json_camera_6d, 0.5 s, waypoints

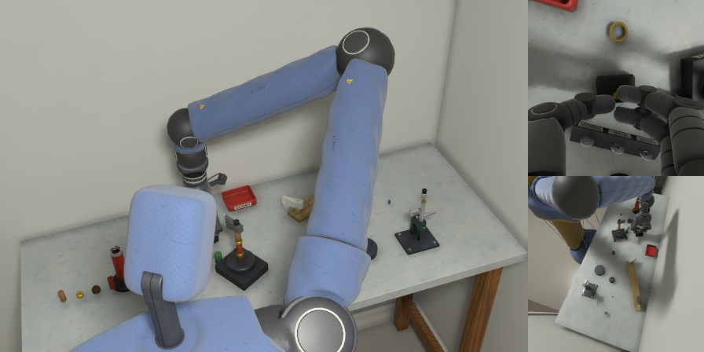R -160 145 1686, 5 77 64, 51 53 -68, 0, tips 0 -12 159, 15 10 161, -15 8 159. Base. Camera 1211, -5 -77 -64
{"arm": {"position": [-0.160, 0.145, 1.686], "rotation": [0.859, -0.360, 0.364, 0.509, 0.527, -0.681], "gripper": 0.000, "thumb": [0.000, -0.012, 0.159], "index": [0.015, 0.010, 0.161], "middle": [-0.015, 0.008, 0.159]}, "base": [0.000, 0.000, 0.000]}

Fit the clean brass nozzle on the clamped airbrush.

{"arm": {"position": [-0.131, 0.065, 1.614], "rotation": [0.855, -0.362, 0.371, 0.516, 0.526, -0.676], "gripper": 0.000, "thumb": [0.000, -0.010, 0.157], "index": [0.015, 0.007, 0.159], "middle": [-0.015, 0.009, 0.159]}, "base": [0.000, 0.000, 0.000]}
